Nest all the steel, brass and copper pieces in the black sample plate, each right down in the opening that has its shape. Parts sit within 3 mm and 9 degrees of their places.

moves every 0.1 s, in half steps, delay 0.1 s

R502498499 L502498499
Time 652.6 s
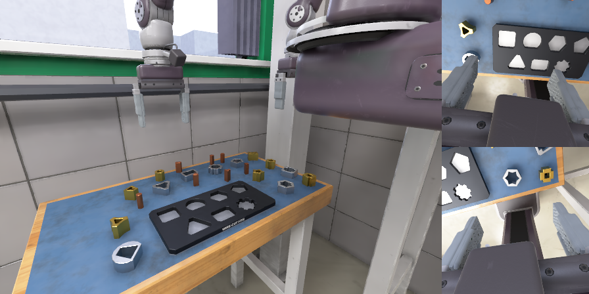C517 R553518401501600499587500549094e582400381 L466524372501600499587500549094e495409347

B500505503
B501517510
B501532517
L491502492 B501543523
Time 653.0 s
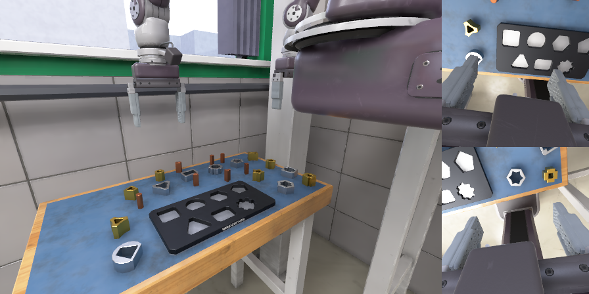C517 R546518398500600499586501551094e574400378 L460523367500600499586501551094e488409341

B501547526
B501543524
B501532517
B501515508
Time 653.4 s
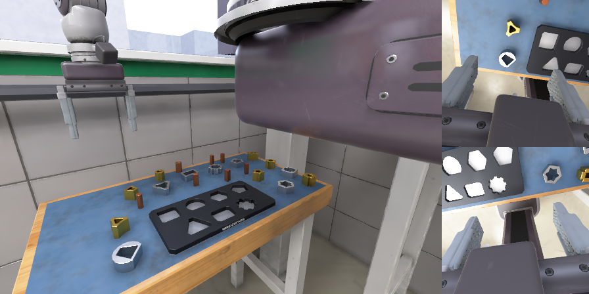C517 R521518384502600500582499557094e554400369 L438525347502600500582499557094e471409326

B506504502
R515500508 B519501500
B533502500
B542504501
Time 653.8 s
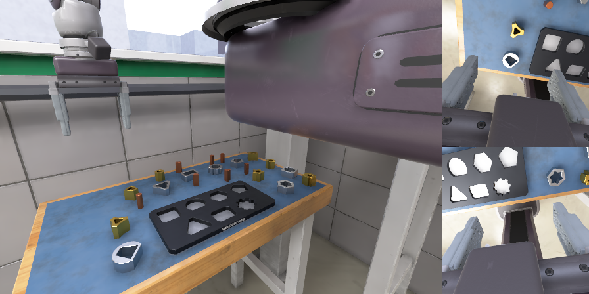C517 R522517388500600500582500557094e551400371 L438523351500600500582500557094e468408328

B543506501
B537505501
B525503500
hold
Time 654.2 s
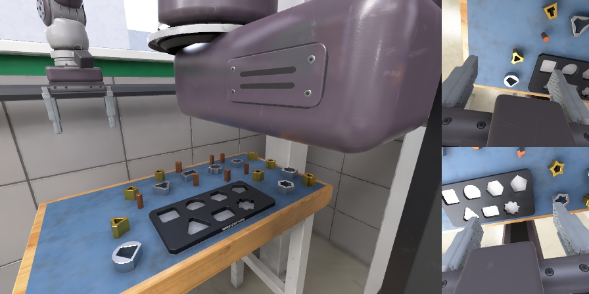C517 R506518403502600499582499557094e539400384 L422525365502600499582499558094e456409341

hold
hold
hold
hold
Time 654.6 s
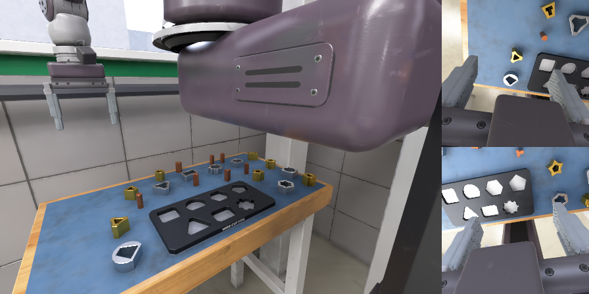C517 R508517401500600500582500557094e538400385 L425523364500600500582500557094e455408342

hold
hold
hold
hold
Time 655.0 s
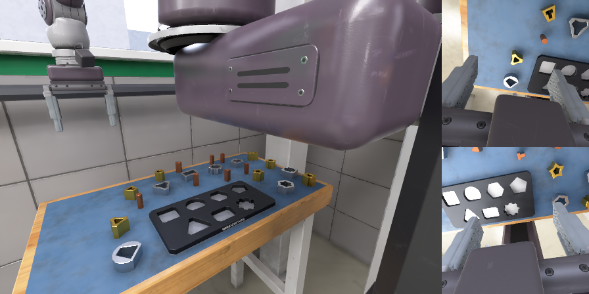C517 R507518403501600499582500557094e538400386 L423524366501600499582500557094e455409343

hold
R506512517500500500476 L513512515500506500475
R509526539500502500500 L527528531500512500500
R514544563 L541546548500518500500
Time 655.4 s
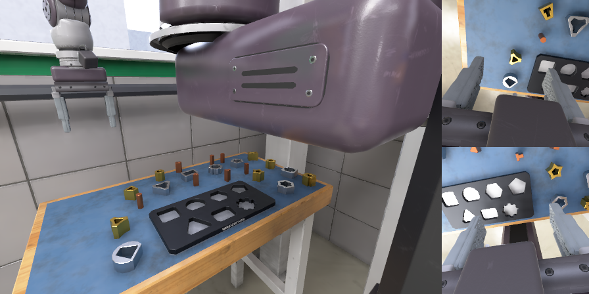C517 R508520405501600499582500557072e537401387 L425526367501600500584500555069e455409344

R519554576 L552558557500524500500
R522560581 L558566561500526500500
R522562579503498501500 L557568559500524500500
R519566578503496501500 L556572555502524499500
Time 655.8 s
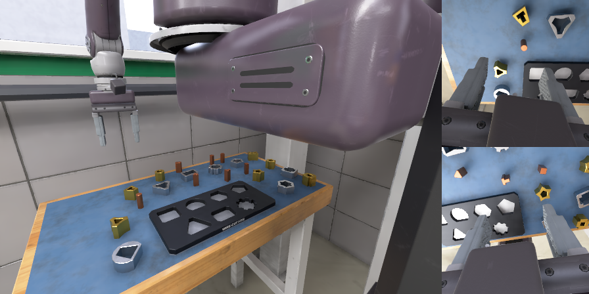C517 R511534423501600499582500557070e534413404 L437541381501600498592500538069e457421359

R519568576502494499500 L553574552502524499500
R517570572502492499500 L548578550503522501500
R519574570503490501500 L545584546503518501500
R517578566503488501500 L538586538502516499500
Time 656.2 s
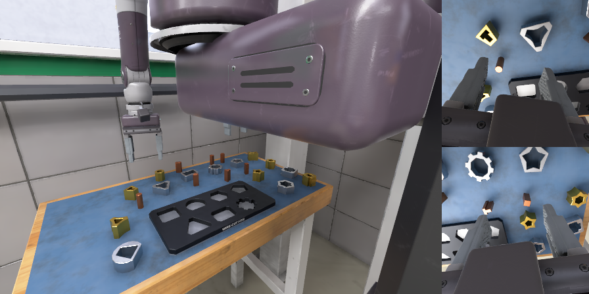C517 R515549439501600498579501562070e533428417 L447558392500600499597500523069e461436371

R516580560503488501500 L528584529502512499500
R512582549503486501500 L518566517502506499500
R508582537502484499500 L508542506
R505564522502488499500 L502518499
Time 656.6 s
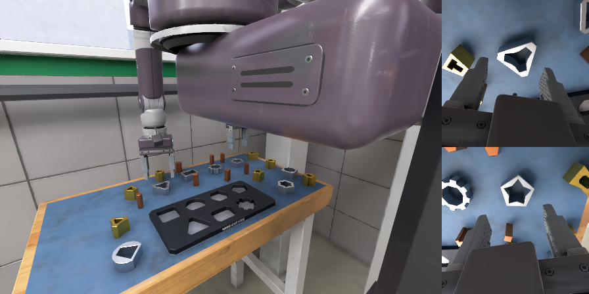C517 R517565449500600498573501568070e534442425 L451572397501600498598500517069e463448376

R502540508503492501500
R500518500
hold
hold
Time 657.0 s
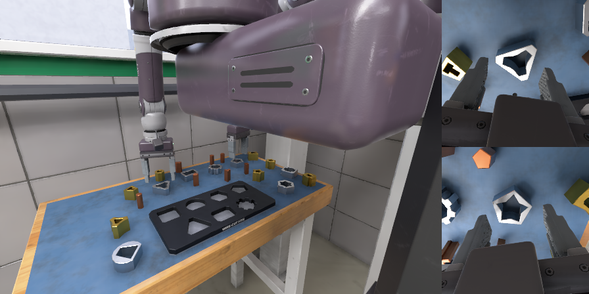C517 R518573451500600499569501572070e534452428 L451574396501600499598500517069e463450376

hold
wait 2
R501496497 L501498497
hold
hold
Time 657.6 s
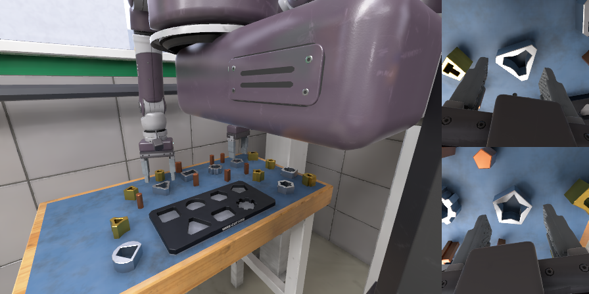C517 R518573451500600499569501572070e534452428 L451574396501600499598500517069e463450376

hold
R499516498
R497534497502498499500
R499536496
R499526498
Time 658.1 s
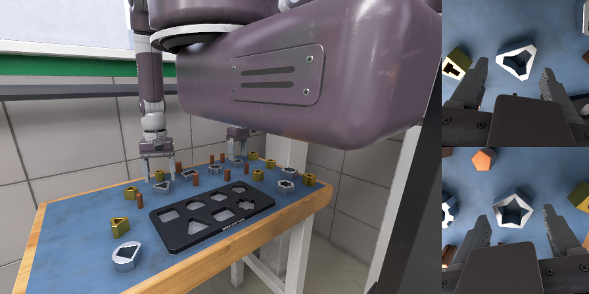C517 R517577451500600499569500572070e534455428 L451574396501600499598500517069e463450376

R502514499
hold
hold
R499498498500500500492
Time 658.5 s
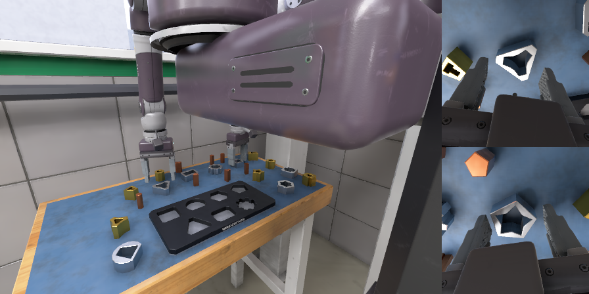C517 R517581451500600500569500573070e533459428 L451574396501600499598500517069e463450376

hold
hold
hold
R501498497500500500460
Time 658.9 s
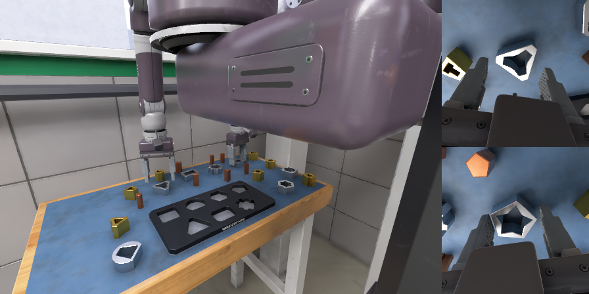C517 R517581451501600500569500573062e533459428 L451574396501600499598500517069e463450376

R501498497500500500460
R501498497500500500490
R501498497500500500490
R501494497500500500490
R501476496500504500500
R501454489
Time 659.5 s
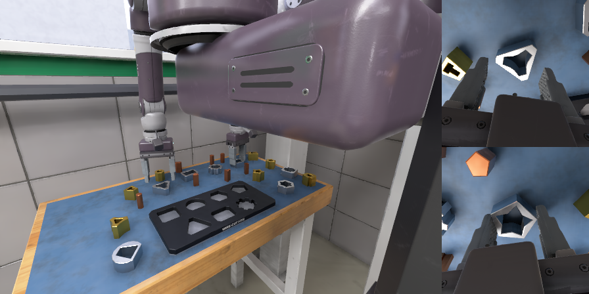C517 R517581451501600499569500573054e533459428 L451574396501600499598500517069e463450376

R500440460502504499500
R498438429503504497500
R496456404503502495500
R494478392503498495500
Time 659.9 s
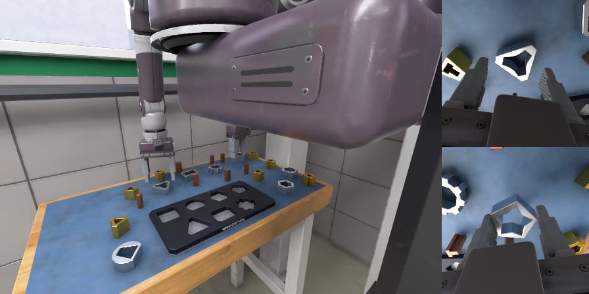C517 R517570443501600501571498570054e531446423 L451574397501600499598500517069e463450376

R495494388499494498500 L499498498
R495498388496490501500
R496500386495488504500
R498504385495488504500
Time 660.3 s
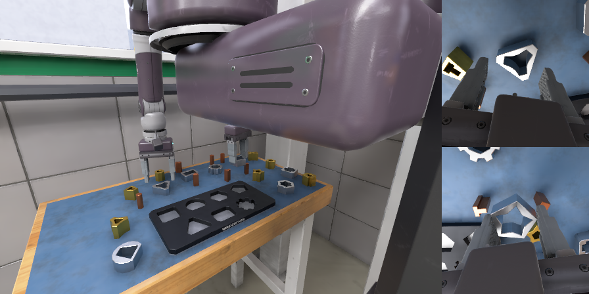C517 R515567421503600502568496573054e525441410 L451574396501600499598500517069e462450376

R499518393495486504500
R499532408497486503500
R501536439
R503532472
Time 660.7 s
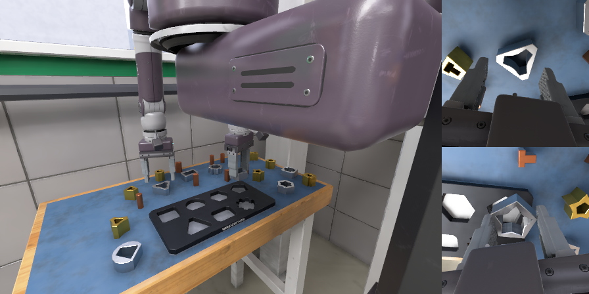C517 R515571399501600500561499579054e523444394 L451573396501600499598500517069e462450376

R503520491
hold
hold
hold
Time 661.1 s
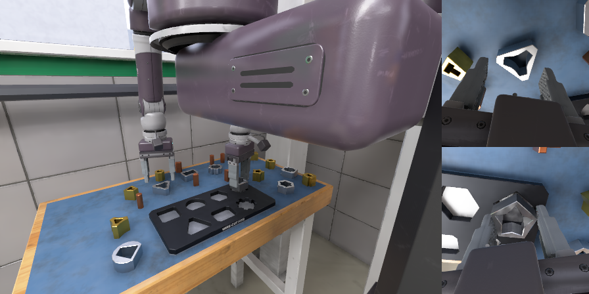C517 R515576395500600500560500580054e522449392 L451574396501600499598500517069e462450376

R501498497499500498500
R501502497 L500502500501502502500
R501504497499500498500 L499506503
R499504498 L500510500
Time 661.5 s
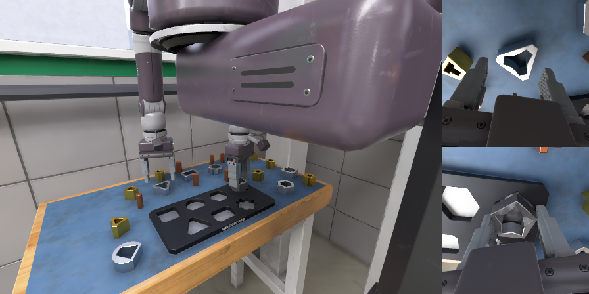C517 R515576395501600499560500580054e521449392 L451574396500600499599500517069e463451376

R501504497 L502510499
R502504499 L503510497
R501506497 L502508499
R501506497 L500510500
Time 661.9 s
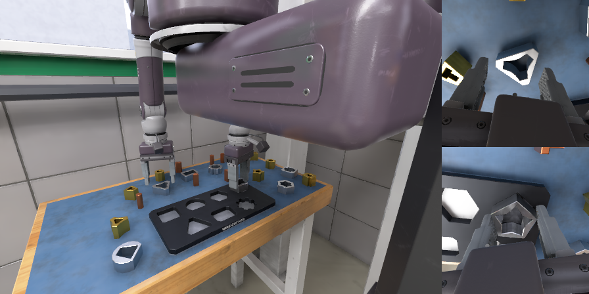C517 R515577395502600499561500580054e521450392 L451577397500600499599500516069e462454377

R501508497 L499510498
R501510497 L501510497
R499506498 L501508497
R501504496 L501508497
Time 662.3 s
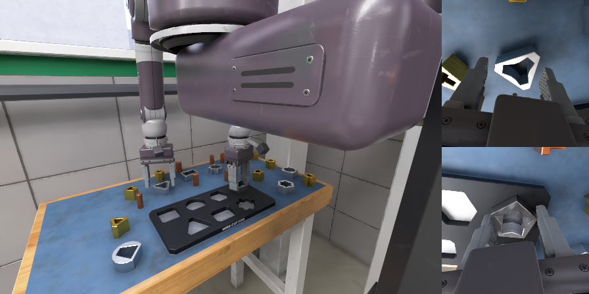C517 R515579395502600499560499580054e521452392 L451579397500600499599500516069e462455377

R501504496 L501510497
hold
hold
hold
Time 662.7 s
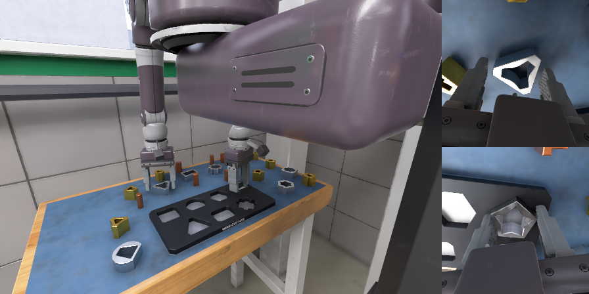C517 R515580395502600499560499580054e521453392 L451581397500600499599500516069e462457377

R501498497500500500500 L501500497
hold
hold
hold
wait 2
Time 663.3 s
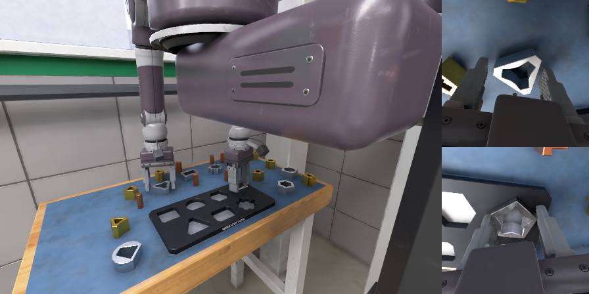C517 R515580395502600499560499580054e521453392 L451581397500600499599500516069e462458377

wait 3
R501498497500500500513 L502498499502500499460
L502498499502500499460
L499498498500500500460
L500498500500500500490
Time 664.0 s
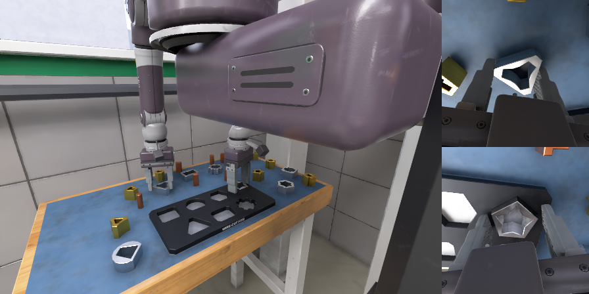C517 R514580395502600499560499580067e521453392 L451581397500600500599500516053e462458377

R503492501 L503492497498496501490
R499474504504500499500 L507476489499488503490
R491462518508502498500 L517464474499478504500
R478462547508504498500 L538466448499466503500
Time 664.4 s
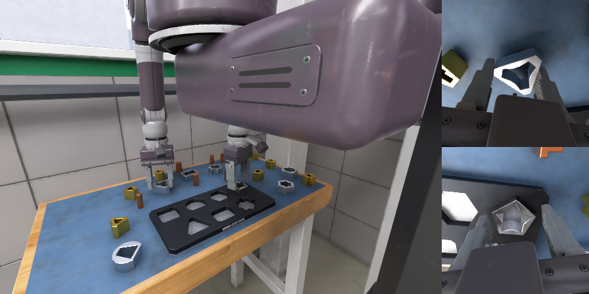C517 R514576396503600501560497580067e522451391 L451578395499600499597501523053e463455377

R467472574503504497506 L554478428499462498500
R459484587499500498500 L560490419503468495500
R456494590496494501500 L560496419502472493500
R455498588496490506500 L559498417501464496500
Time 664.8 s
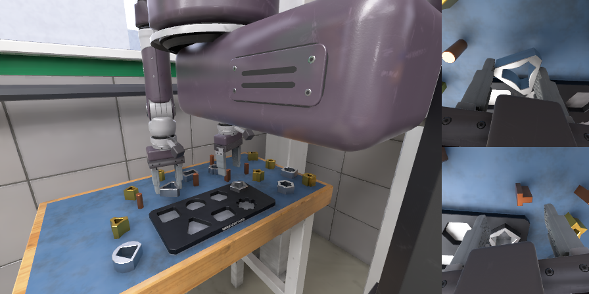C517 R506571412504600502561496579073e522447398 L462574380500600500589500546053e466448374

R457502586496488506500 L560500415499454498500e511504501
R458508583497488505500 L560498415498448501500e517512507
R465514573501488502500 L559498416498448501500
R478520547503490501500 L556502421498450501500
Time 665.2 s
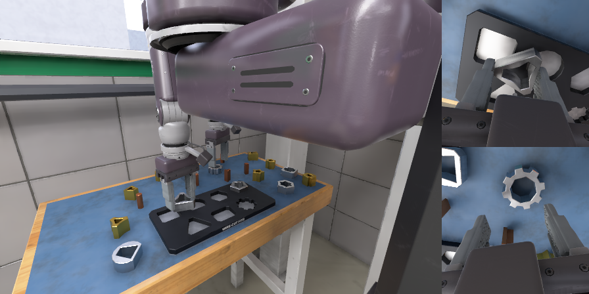C517 R496573430501600498554501584073e522453409 L475574362501600500567499574053e469448374

R489518523503494501500 L549504431498458501500
L534504451500470500500
L522504470499482498500
R501500497
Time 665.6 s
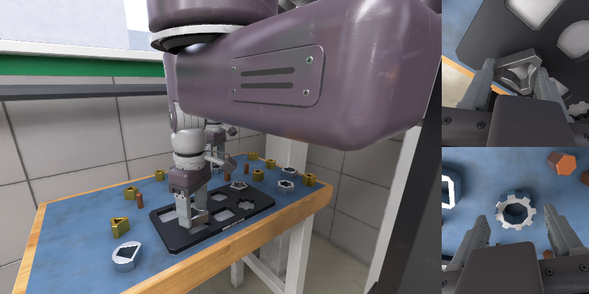C517 R494576435501600499551500586073e522459412 L484575349500600500543500590053e475454375

hold
hold
hold
hold
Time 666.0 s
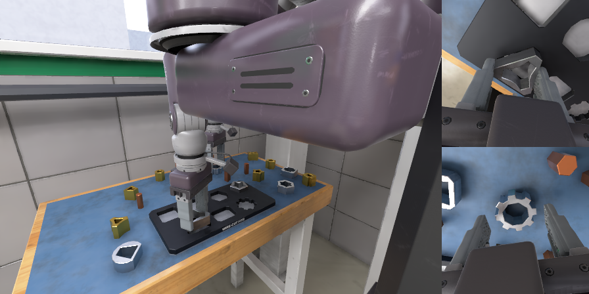C517 R494576435501600499551500586073e522459412 L484576349501600499543500590053e475454375

R501502497500498500500 L504500499
R501506497 L504504501
R502508499 L503506501
R502508499 L500506500
R502510499 L501506497
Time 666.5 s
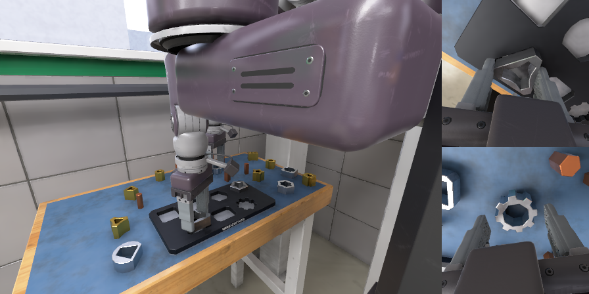C517 R494578435501600499550500587073e521460412 L485577349501600499543500590053e476455376

R501510497 L500510500
R499510498 L500510500
R500508500 L500508500
R502506499 L500506500
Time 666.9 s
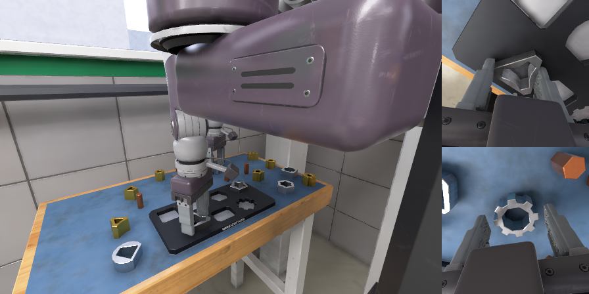C517 R494580435501600499550500587073e521463412 L485579349501600499543501590053e475458376

R502502499
hold
hold
L500498500
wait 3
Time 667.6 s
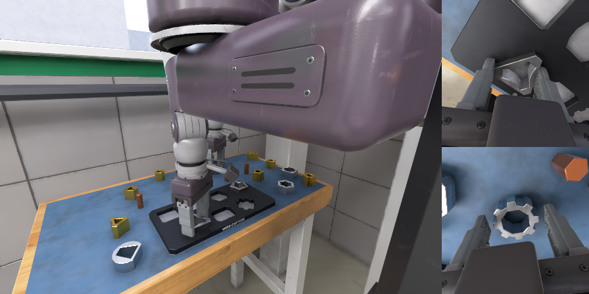C517 R494581435501600499550500587073e521464412 L485580349501600499543501590053e475458376

R501498497500500500460 L500500500500500500512
R501500497500500500460
R500500500500500500460
R500500500501500502490 L501498497
R501492497501500502490 L501492497
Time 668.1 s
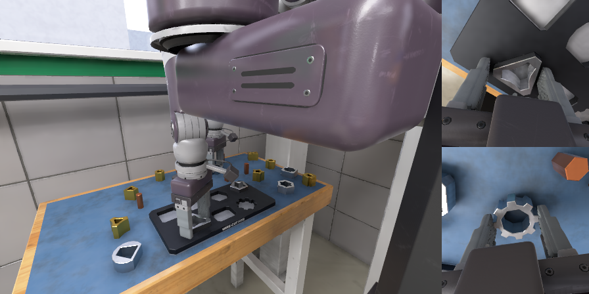C517 R494581435501600499550500587057e521464412 L485580349501600499543501590065e475458376

R503472495500500500490 L497476499500504500500
R506452485 L483464499500508500500
R515438457 L445466499502512499500
R526440431500498500500 L411474500502518499487
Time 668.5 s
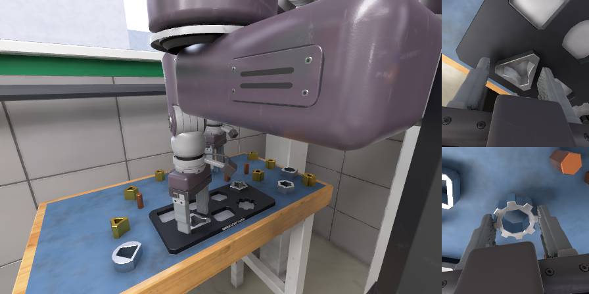C517 R494576434500600499550500587057e522458411 L483575349501600499546501589065e473454374

R533460409500494500500 L394486497500524500500
R538482399501492497500 L392494498499528503500
R541494400503490495500 L399498500499532503500
R541498400503486497500 L408500501501534502500
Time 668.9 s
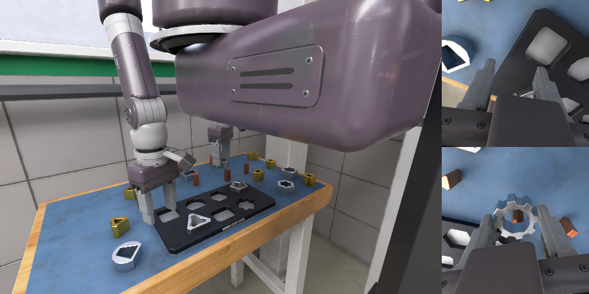C517 R501567416500600501547499588057e522445402 L462572349502600500560499580052e451447361

R540500398500484500500 L417502502501534502500
R542500396496482501500 L431502502499530503500
R542500396494478502500 L452502501499522503500
R542506398492476502500 L473502501501512502500
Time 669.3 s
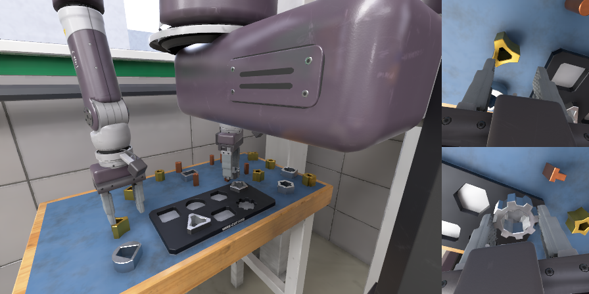C517 R509567395501600502537498593057e522442388 L444573350502600500578499563052e441446352

R541520407492474501500 L490500501501506502500
R534534424494476500500
R522536453500486500500e486536465 Le499500503
R513530481e493532477 Le497500503
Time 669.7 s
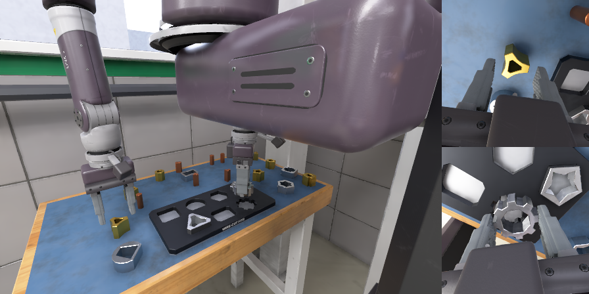C517 R516571376500600498519502598057e520444376 L440573350501600500581499558052e439446350

R507516496502498499500e497518490 Le497500503
Re497504497
hold
hold
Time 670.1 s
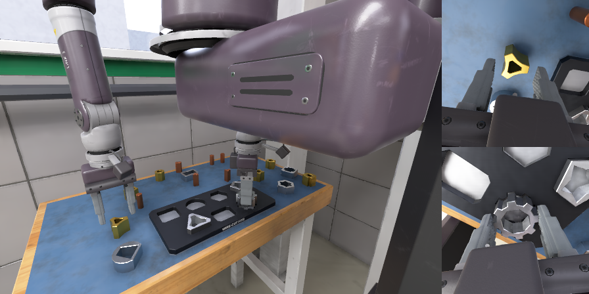C517 R518576373501600500517500599057e519448374 L440573350501600500581499558052e439446351

hold
hold
L504498501
R504498501
hold
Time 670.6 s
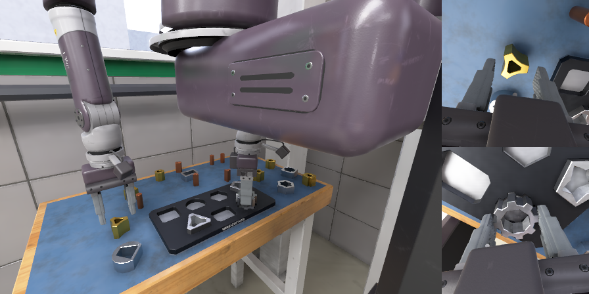C517 R518576373501600500517500599057e519448374 L440573350501600500581499558052e439446351

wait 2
L504500499
R501500497502502499500 L504502499
R499504498501502497500 L502504499
R501506497 L502506499498500501500
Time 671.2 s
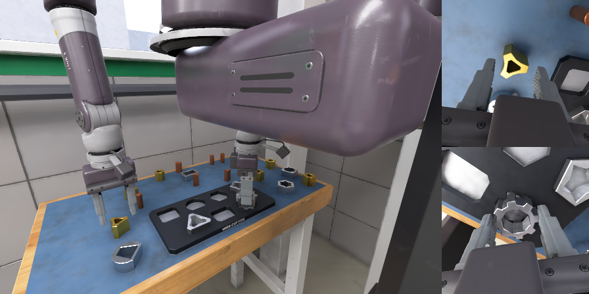C517 R518576373501600500518500598057e519449373 L441574350501600500581499558052e439446351

R502508499 L502510499
R504508499 L503510501
R502508499 L502510499
R502508499 L502508499
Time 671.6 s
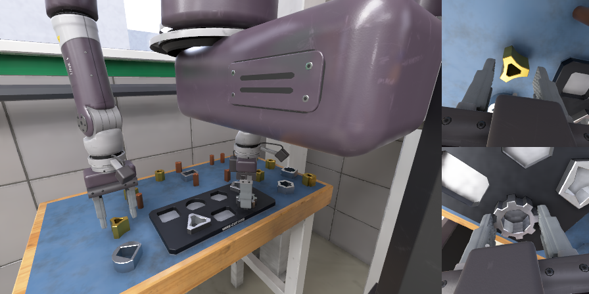C517 R518578373502600500518500598057e518451373 L441576350501600499581500558052e439449352

R502508499 L502508499
L502506499
hold
hold
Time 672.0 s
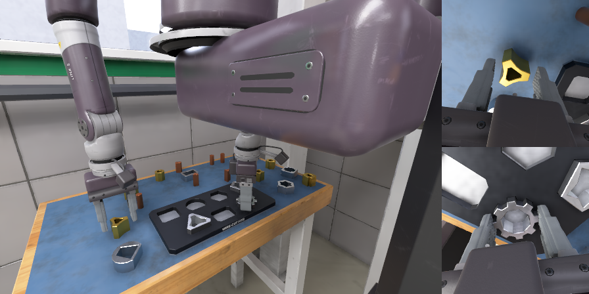C517 R518580373502600500518500598057e518453373 L440578350501600499581500558052e438451352

R502502499500500500512 L502498499500500500460
L502498499500500500460
L502498499500500500460
L503498501500500500490
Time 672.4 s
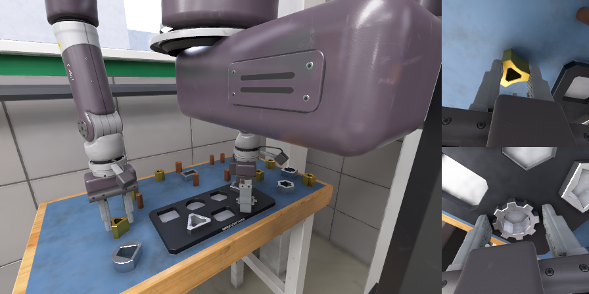C517 R518580373502600500518500598069e518453373 L440578350501600499581500558036e438451352

L503496501501498502490
R503484503498500501500 L506484500501498502490
R505464509496500501500 L512466498500500500500
R516460535497506503500 L535456499500506500500
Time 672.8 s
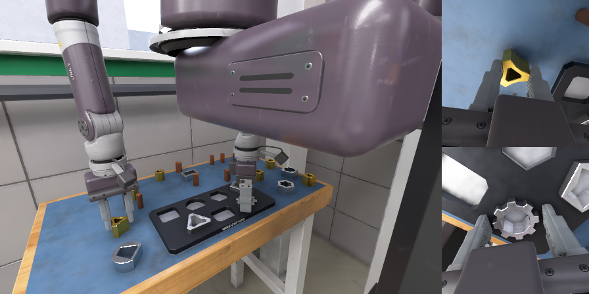C517 R518579373502600499518500598069e518452374 L441577350500600499581500559036e439450352

R528470567499516503489 L566456502500512500500
R534482590499522503500 L587468503500518500500
R536492598500524500500 L595484502500522500500
R537498599502524499500 L595494502499526498500
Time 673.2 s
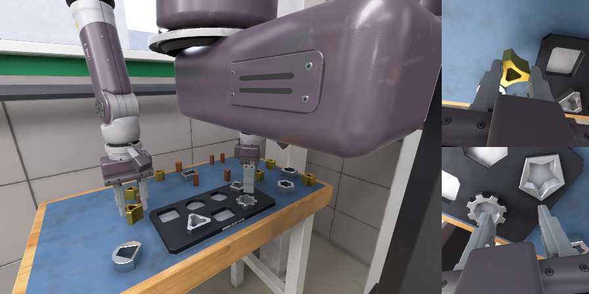C517 R522573385500600497527503596058e523445388 L453569350500600499585500552036e446442357

R534500598504522499500 L592498499501530497500
R534500596506518498500 L586498499501532497500
R532500592506516498500 L578500500502532499500
R525500576506512498500 L570500500500530500500
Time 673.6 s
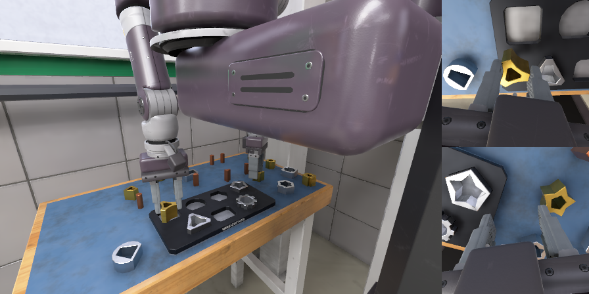C517 R530573406500600498542502591058e533446405 L472568350500600499595500533036e461444368

R515502552504506499500 L561502499499530498500
R509502527 L547504497499524498500
L531506498501516497500
L515504499502508499500
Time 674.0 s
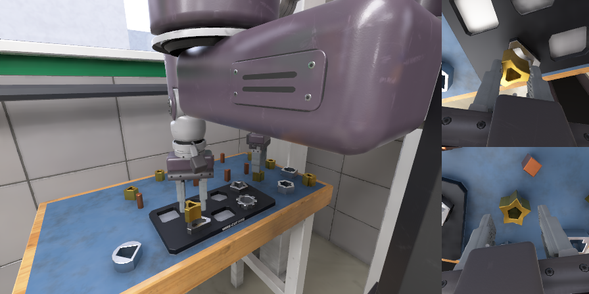C517 R534574418500600499547501588058e539447412 L484569350500600499599500512036e476447375

hold
L501498497
hold
hold
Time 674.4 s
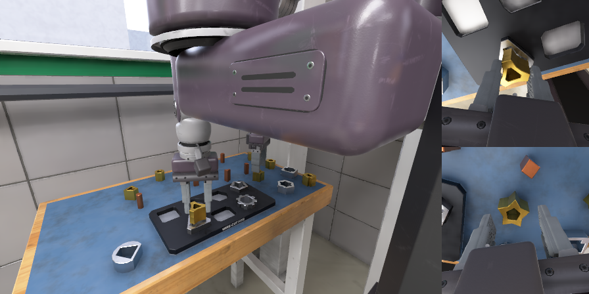C517 R534574418500600500547500588058e539447411 L486570350500600500600500509036e479448376

hold
hold
R499498498 L499498498
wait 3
R501500497 L499500498
R501504497498502501500 L499502498497500499500
